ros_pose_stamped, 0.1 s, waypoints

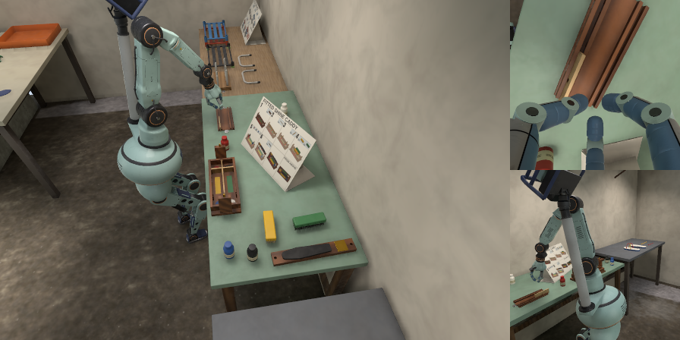R 340 64 140, 28 4 -96, 88 -40 24, 18, tips 0 -17 147, 15 8 147, -15 9 147. Base. Camera -166 -1317 1139, 32 61 -73, 88 -48 -1
pose: {position: {x: 0.3404, y: 0.0639, z: 0.1397}, orientation: {x: 0.828, y: 0.543, z: 0.130, w: 0.062}}
gripper: {position: 0.0178}
thumb: {thumb_x: 0.0000, thumb_y: -0.0168, thumb_z: 0.1467}
index: {index_x: 0.0149, index_y: 0.0082, index_z: 0.1467}
middle: {middle_x: -0.0146, middle_y: 0.0086, middle_z: 0.1466}
base: {forward: 0.0000, left: 0.0000, turn_left: 0.000}

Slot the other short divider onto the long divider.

pose: {position: {x: 0.3303, y: 0.0774, z: 0.1296}, orientation: {x: 0.814, y: 0.565, z: 0.123, w: 0.053}}
gripper: {position: 0.0176}
thumb: {thumb_x: 0.0000, thumb_y: -0.0169, thumb_z: 0.1467}
index: {index_x: 0.0142, index_y: 0.0088, index_z: 0.1471}
middle: {middle_x: -0.0147, middle_y: 0.0086, middle_z: 0.1466}
base: {forward: 0.0004, left: 0.0008, turn_left: 0.000}
